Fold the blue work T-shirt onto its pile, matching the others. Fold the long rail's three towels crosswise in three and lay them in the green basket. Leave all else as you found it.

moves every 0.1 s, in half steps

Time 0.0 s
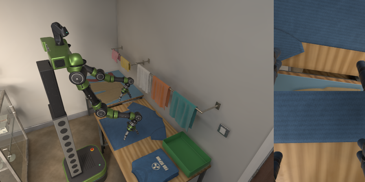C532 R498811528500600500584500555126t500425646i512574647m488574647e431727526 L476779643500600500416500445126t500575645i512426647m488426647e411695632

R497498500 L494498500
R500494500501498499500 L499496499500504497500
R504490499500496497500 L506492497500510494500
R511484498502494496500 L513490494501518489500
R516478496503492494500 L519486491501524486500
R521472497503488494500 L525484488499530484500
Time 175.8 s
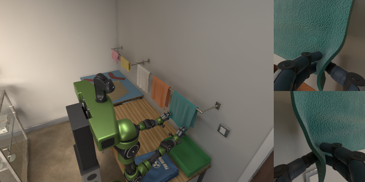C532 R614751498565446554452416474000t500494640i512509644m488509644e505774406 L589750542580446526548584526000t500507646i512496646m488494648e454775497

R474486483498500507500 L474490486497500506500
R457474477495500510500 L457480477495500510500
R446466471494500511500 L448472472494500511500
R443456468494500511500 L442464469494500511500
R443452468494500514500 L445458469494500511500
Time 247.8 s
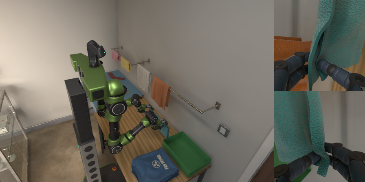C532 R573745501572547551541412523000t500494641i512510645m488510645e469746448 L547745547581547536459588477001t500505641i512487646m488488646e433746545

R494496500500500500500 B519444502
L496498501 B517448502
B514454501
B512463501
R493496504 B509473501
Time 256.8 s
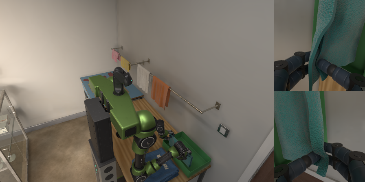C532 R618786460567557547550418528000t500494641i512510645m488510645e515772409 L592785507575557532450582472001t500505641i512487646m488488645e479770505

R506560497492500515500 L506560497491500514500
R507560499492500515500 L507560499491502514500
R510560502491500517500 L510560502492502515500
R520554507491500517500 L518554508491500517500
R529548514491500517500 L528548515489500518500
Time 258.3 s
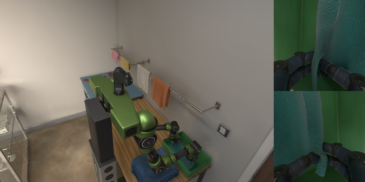C532 R639817471544583534573445540000t500494641i512510645m488510645e547766424 L614817518552583519427555459001t500506641i512487646m488488645e510760509

R533534521495500510500 L533534521495500507500
R529532517495500507500 L530532518495502507500
R525528515495500507500 L525530515495500507500
R522524515497500506500 L522526515495500507500
R519520512497500506500 L516522512497500506500
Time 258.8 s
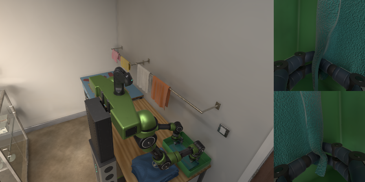C532 R646824474539586532576450542000t500494641i512510645m488510645e557762428 L620824521548586517424550458001t500506641i512487646m488488645e521753512

R514518509 L514516509
R508510506 L508510506499500501500
hold
hold
hold
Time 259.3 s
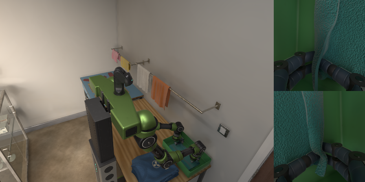C532 R648826475538587531576451542000t500494641i512510645m488510645e561760430 L622826522547587516424549458001t500506641i512487645m488488645e525749513

R497498500
hold
hold
hold
R496498501 L496498501
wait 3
R501496501t500521487i500479489m500478489 L499496501t500478487i500523489m500521490
R503494503t500519490i500481491m500481491 L503494503t500481489i500520491m500519491
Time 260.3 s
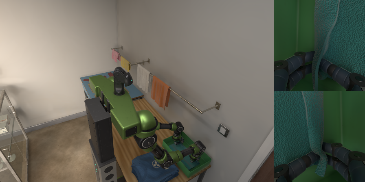C532 R647826476538587531576451542000t500494641i512510645m488510645e561760430 L622826522547587516424549458001t500506641i512487646m488488645e525749513

R504492504501500499500t500512494i500487494m500486494 L504492504501500499500t500487494i500515494m500514494
R504492504t500499501i500499499m500498499 L505492506t500502501i500503499m500502499
R506492503502500496500t500488504i500508501m500507501 L504492504t500512504i500495501m500494501
R506492503t500487504i500508501m500507501 L504492504500500497500t500513504i500495501m500494501
R506492503t500483504i500511501m500511501 L504492504502500496500t500517503i500490501m500490501
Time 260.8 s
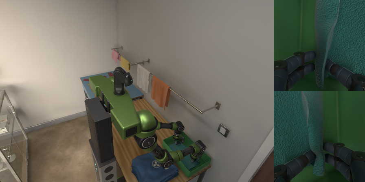C532 R649825476540586532576450542012t500485644i512515646m488515646e561759430 L623825523547586517424550458013t500515645i512485646m488485646e526748513

R504492504501500499500t500491502i500506501m500506501 L504492504t500508501i500495500m500495500
R504492504501500499500t500493500i500507500m500507500 L504492504t500507500i500493500m500493500
R504492504502500496500t500498500i500503500 L506490503501500499500t500502500i500496500m500496500
R504492504t500496500i500506500m500506500 L506492503t500505500i500494500m500494500
R504492504t500497500i500504500m500504500 L504492504502500496500
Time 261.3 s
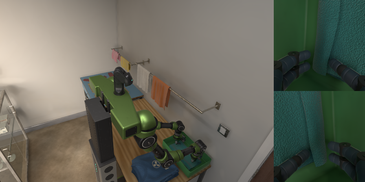C532 R650823477541585532575448541032t500475646i512524647m488524647e562759431 L625823524549585518425551458032t500525646i512476647m488476646e526748513

R504492504501500499500t500495500i500506500m500506500 L504492504t500506500i500495500m500494500
R504492504501500499500m500504500 L503492506i500496500
hold
Lt500501500
L497498500
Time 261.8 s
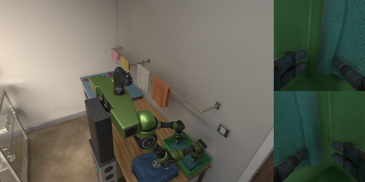C532 R651822478542585533574447541042t500470646i512529647m488529647e563758431 L626822525550585518426553459043t500531646i512471647m488471646e527748513

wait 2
R497502500 L497502500
R497506500 L496506498
R496508498501500499500 L493510495501502499500
R493508498 L489510494
R486506494 L482508492
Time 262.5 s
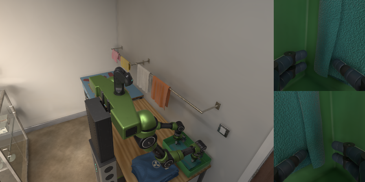C532 R651824478542584533574447541042t500470646i512530647m488529647e562759431 L625824524551584518426553459043t500531646i512471647m488470646e526748513

R482502492 L481502491
R479500489 L478500490
R478498488t500499500 L476500489
R478498488 L478500488
R476498489 L478498488
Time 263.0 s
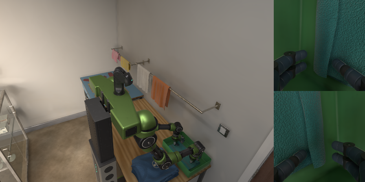C532 R648824476542584534574447541042t500470646i512530647m488529647e558761429 L622824522551584518426553460043t500530646i512471647m488470646e521752512

R476500489 L478498488
R478498490 L478498490
R481498491 L479500492
R485498492t500499499 L483498494
R490498495
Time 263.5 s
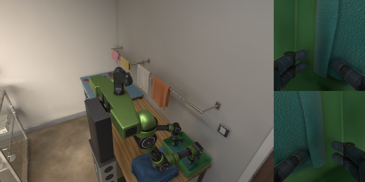C532 R643824473542584534574447541043t500470645i512530647m488529647e554763427 L617824520551584518426553460043t500530646i512471647m488470646e517755511

L494498497
Rt500499500
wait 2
R497494500499500499500 L497494500
R497490500500500497500t500499501 L499490501500498497500
R497486500502500496500 L500486503502498496500
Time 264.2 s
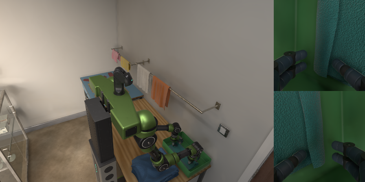C532 R643824473543584533574446541043t500469645i512530647m488529647e553764427 L617824520551584518426554459043t500530646i512471647m488470646e516756511

R499482501502498493500t500500501 L503482503502498493500
R504482504503498492500t500501500 L507480505503500492500
R510482508505500490500 L510482508505500490500
R514484509506500489500 L514484509506500489500
R515484511506500489500t500502500i500499500m500499500 L515486511506500489500t500499500i500501500
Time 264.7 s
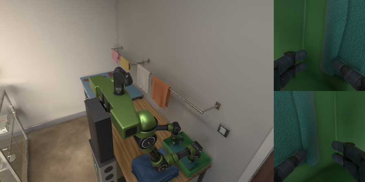C532 R645821474547581536570441540043t500469646i512530647m488529647e552764426 L619820521556581521430559460043t500531646i512471647m488470646e515757510

R516484512506500489500t500501500 L515486511506500489500m500501500
R516484512506500489500 L515484511506500489500m500501500
R518488511506500489500t500501500i500499500 L516488512506500489500t500496499i500504499m500503500
R518492511506500489500m500499500 L518490511506500489500t500499500i500501500m500500501
R519496512506500489500t500504499i500497499m500496499 L519496512506500489500t500496499i500503499m500503499
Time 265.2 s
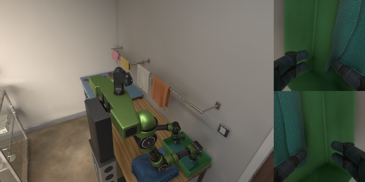C532 R649818477553575539566434537041t500471646i512529647m488528647e552764426 L623818523562575524434566463038t500528645i512473646m488472647e514757510

R519498512506500489500t500501500i500499500m500499500 L519498512506500489500t500500501i500500501m500501500
R519502512t500505499i500496499m500496499 L519502512t500496499i500503499m500504499
R519504512503500494500t500501500i500499500m500499500 L519506512503500494500t500500501i500501500m500501500
R516506512t500504499i500497499m500497499 L516508512
R514508509t500500501i500499500m500500501 L512510510t500501500
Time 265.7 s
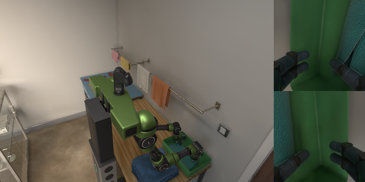C532 R654819479557571541562430535034t500474645i512526646m488525646e554763427 L628819526565571526438570465035t500527646i512474646m488474646e517755511

R510510508t500503500i500498500m500498500 L510508508m500501501
R507508505t500499501i500500501m500500501 L507508505t500499500
R503504503 Lm500501500
Rt500498500 L501500501
hold
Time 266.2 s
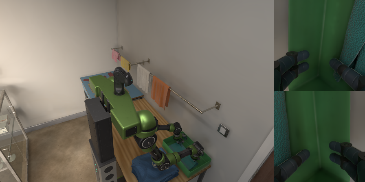C532 R656820480557571542562430535033t500475646i512525647m488525647e556763428 L630821527566571526438570465034t500526646i512474646m488475647e519754511

hold
hold
R496488498t500499500i500501500m500501500 L494488500t500501499m500499500
R493480498498500504500m500502500 L492478497498500504500i500499500m500498500
R486472494497502508500t500499500 L485472492497500508500t500502500
R479470489494502514500t500498500i500502500 L476470489492500512500i500498500m500498500
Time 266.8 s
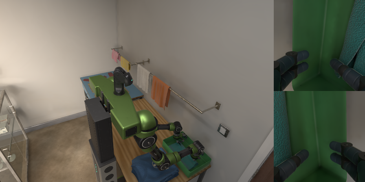C532 R655818480556572541563431535036t500473645i512526647m488526647e556763428 L629818526564572526437569465036t500527645i512474646m488474646e519754511

R468476483489500518500 L468478483489500518500
R463484480488500519500t500498500i500502500m500502500 L461484481489500521500t500502500m500498500
R459492478488500522500 L459492478488500522500m500499500
R459498478486500523500t500499500i500501500 L457498477486500523500t500502500i500499500m500499500
R460508480485500525500t500499500i500501500 L460508480486500523500m500499500
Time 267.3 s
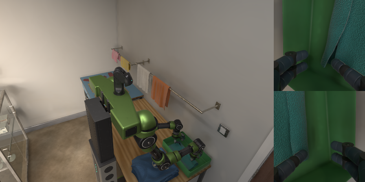C532 R647815476545582534573444540040t500471645i512528647m488528647e556762428 L622815522553583520428556460040t500529645i512472646m488472646e518754511

R464518481486500523500t500498500i500502500m500501500 L464516481486500523500t500501500i500498500m500498500
R470522484489500521500 L470522484489500521500t500501500
R478520488491500517500t500499500 L478522488491500517500m500499500
R485514492 L485516492494500511500
R492506497
